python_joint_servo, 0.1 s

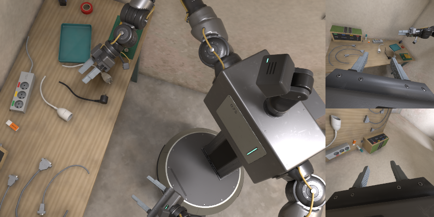R joints 57 101 -77 134 -5 -25 -52, 480 -460 392, 89 16 -42, 11 83 54, 60. L joints 80 40 -68 128 -41 -13 -75, 490 11 471, 31 -87 -39, -92 -38 10, 64. Torso joints 894. Camera 605 97 1617, -25 -24 -94, -87 48 10
right.servo_j([1.001, 1.755, -1.352, 2.340, -0.083, -0.428, -0.913])
right.gripper.move(0.060)
left.servo_j([1.388, 0.700, -1.189, 2.233, -0.716, -0.233, -1.310])
left.gripper.move(0.064)
torso.move(0.894)

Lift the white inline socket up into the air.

right.servo_j([0.958, 1.629, -1.356, 2.283, -0.158, -0.557, -0.829])
left.servo_j([1.348, 0.590, -1.253, 2.179, -0.753, -0.406, -1.254])
